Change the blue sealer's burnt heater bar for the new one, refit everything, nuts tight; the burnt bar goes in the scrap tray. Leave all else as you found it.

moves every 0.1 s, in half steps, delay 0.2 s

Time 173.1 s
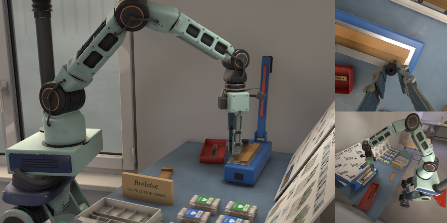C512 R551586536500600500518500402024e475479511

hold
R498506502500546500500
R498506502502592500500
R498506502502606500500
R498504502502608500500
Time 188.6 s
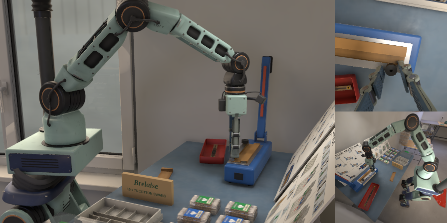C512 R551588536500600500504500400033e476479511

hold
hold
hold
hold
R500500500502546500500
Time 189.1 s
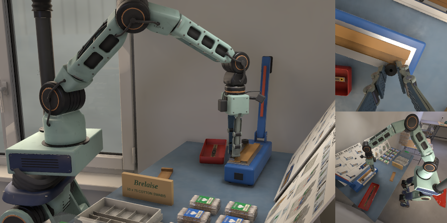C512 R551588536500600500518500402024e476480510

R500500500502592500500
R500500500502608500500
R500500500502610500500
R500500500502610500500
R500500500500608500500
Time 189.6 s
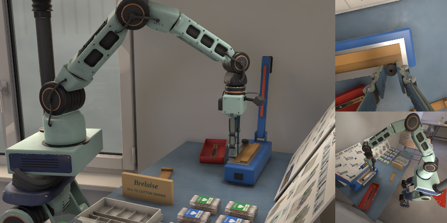C512 R551588536500600500454500411024e476478514

R500500500500608500500
R500500500500608498500
R500500500500610498500
R500500500500610500500
R500500500502610500500
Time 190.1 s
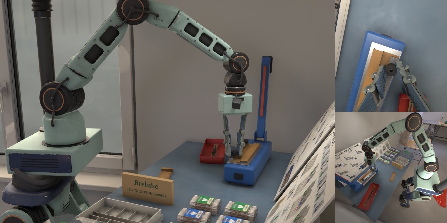C512 R551588536500600500400500495024e475475523

R500500500502608498500
R500500500500608500500
R500500500500608500500
R500500500500608500500
R500500500500608500500
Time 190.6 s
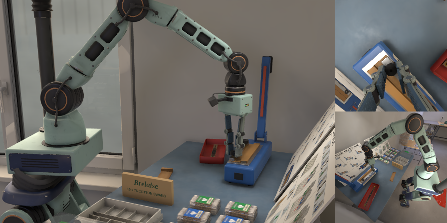C512 R551588535500600500445500584024e475474530

R500498500502610500500
R500498500502608500500
R500498500502610500500
R500498500502610500500
R498498500500608498500
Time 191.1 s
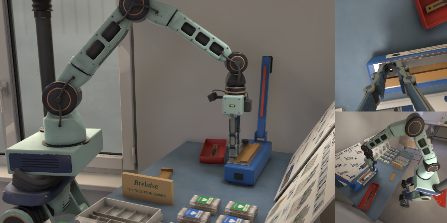C512 R551588535500600500545500589024e475474538

R498498500500606498500
R498498500502608500500
R500498500502610500500
R500498500500610500500e501508538
R500498500500610500500
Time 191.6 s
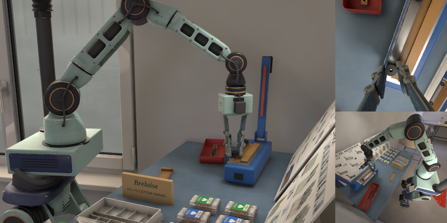C512 R551588535500600500600500507024e475475546

R500498500500608500500
R500500500500608500500
R500500500500606500500
R500498500500606500500
R500498500500594500500
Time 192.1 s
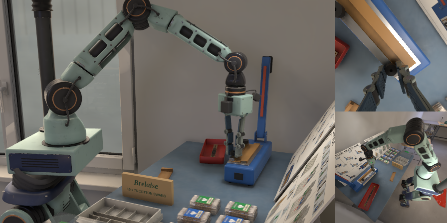C512 R551588535500600500556500417024e476477555

R500498500500576500500
R500498500500544500500
R500498500500514500500
hold
hold
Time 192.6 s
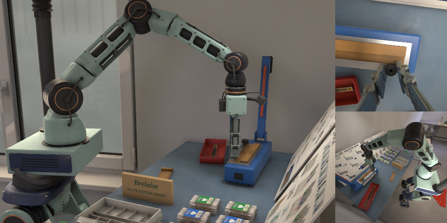C512 R551588535500600500493500400024e476480562

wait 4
R500496500500500500510
R500496500500500500509
hold
hold
R498502500500476500500
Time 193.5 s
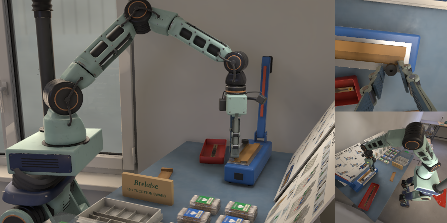C512 R552587535500600500493500400033e476480562

R498502500500430500500
R500500498500400500500
R502500498500392500500
R500500500500392500500
R500500500500392500500
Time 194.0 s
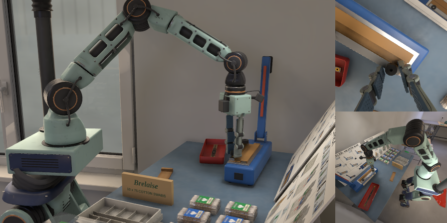C512 R551588535500600500547500412033e476478558

R500498500500392500500
R500500500500392500500
R500500500500390500500
R500500500500390500500
R500500500500392500500
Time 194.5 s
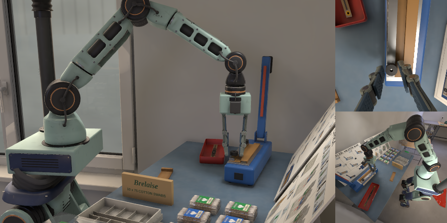C512 R551588535500600500600500495033e475475549

R500500500498394500500
R500500500500392500500
R500500500500390500500
R502500498500390500500
R500500500500392500500
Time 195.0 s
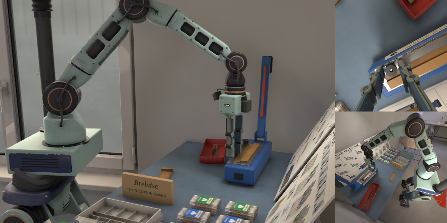C512 R551588535500600500554500584033e475474541

R500500500500392500500
R500500500498392500500
R500500500498390500500
R500500502500390500500
R500500500500390500500
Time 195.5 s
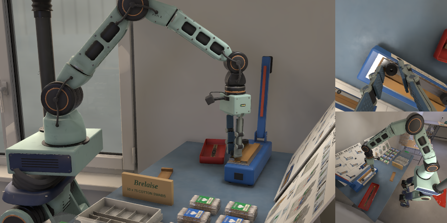C512 R551588535500600500455500589033e475474533

R500500500498392500500
R500500500498392500500
R500500500500390500500
R500502500500392502500
R498502500498390502500
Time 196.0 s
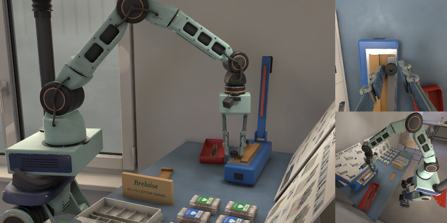C512 R551588535500600500400500506033e475474525

R500500500498392500500
R500500500500390500500
R500500500500392500500
R500500498500392500500
R500500500500402500500
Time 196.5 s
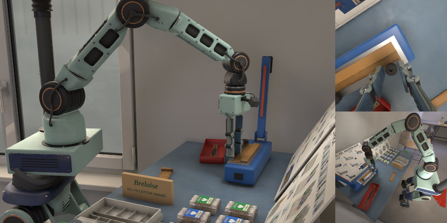C512 R551588536500600500445500416033e475477517

R500502500500420500500
R500500500498444500480
R500500500500472500500
R500500500500490500500
hold
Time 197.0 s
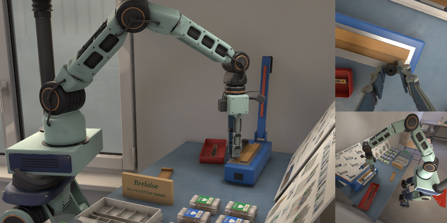C512 R551588536500600500516500401026e476480510

hold
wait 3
R500502500
hold
hold
R500504500500546500500
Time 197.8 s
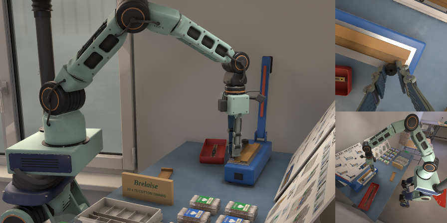C512 R551588536500600500518500402024e476480510

R500504500502592500500
R500504500502610500500
R500502500502612500500
R500502500502612500500
R500502500502610500500
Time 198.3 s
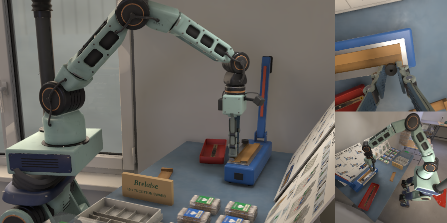C512 R551588536500600500455500411024e476478514

R500502500502612500500
R500502500500612500500
R500502500500610498500
R500502500500610498500
R500502498502608498500
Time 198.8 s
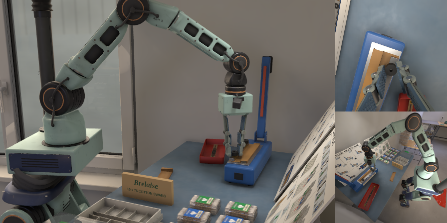C512 R551588535500600500400500495024e475475523

R500502498502610498500
R500502500500608500500
R500502500500610500500
R500502500500610500500
R500502500500608500500
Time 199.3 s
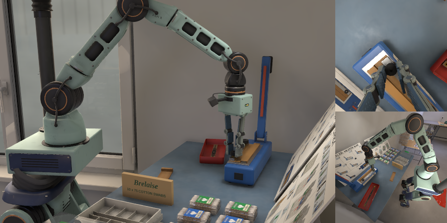C512 R551588535500600500445500584024e475474530

R500502500502610500500
R500502500502608500500
R500502500502610500500
R500502500502610500500
R500502500502610500500
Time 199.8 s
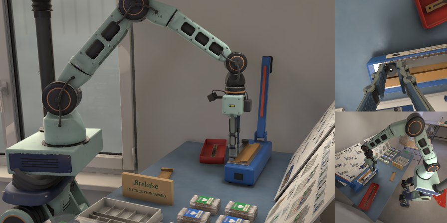C512 R551588535500600500544500590024e475474539

R500502500502610500500
R500502500502610500500
R500502500502610500500
R500502500500610500500e501508538
R500502500500608500500
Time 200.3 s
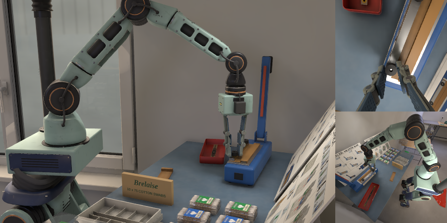C512 R551588535500600500600500506024e475475546

R500502500500608500500
R500502500500610500500
R500502500500610500500
R500502500500606500500
R500502500500594500500
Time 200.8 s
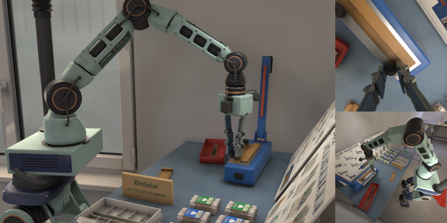C512 R551588535500600500556500417024e476477555

R500502500500578500500
R500502500500548502500
hold
hold
hold
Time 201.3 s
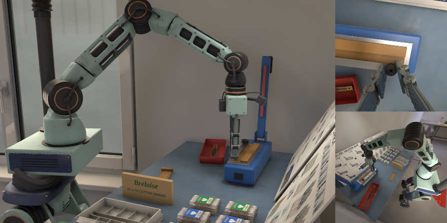C512 R552588535500600500495500400024e476480561

R500502500500502500511
hold
hold
hold
R500488500
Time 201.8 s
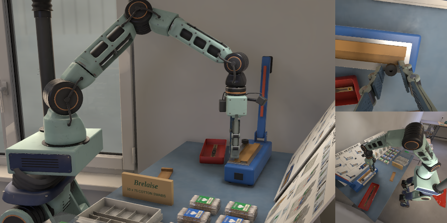C512 R552588535499600500494500400035e477480562

R500468500
R496452503509484493540
R491446505524460485540
R485444506537440473540
R481446509541426462540
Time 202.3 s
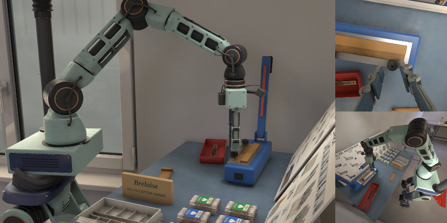C512 R551581536503600506503506400039e474477560

R479448511540422452540
R480448513539424444540
R481452513534432441540
R485456510529444444540
R489466508522460455500
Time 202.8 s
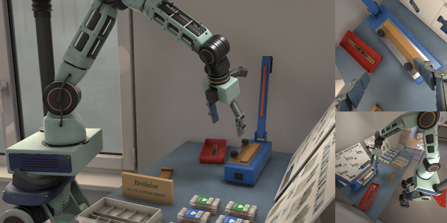C512 R546566539523584549571520432106e461464537

R493476505516472466500
R494486503509484479500
hold
R500500500502500498500
R500502500500500500500
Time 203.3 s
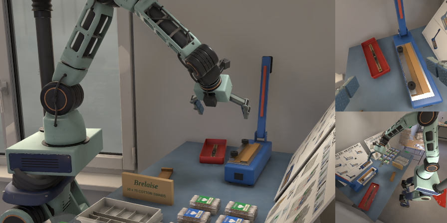C512 R543559540532565569590501457138e458463527

hold
hold
hold
hold
hold
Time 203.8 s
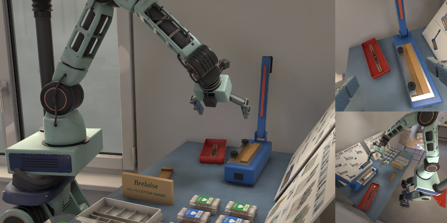C512 R543559540532565569590501457138e458463527

hold
hold
hold
hold
hold
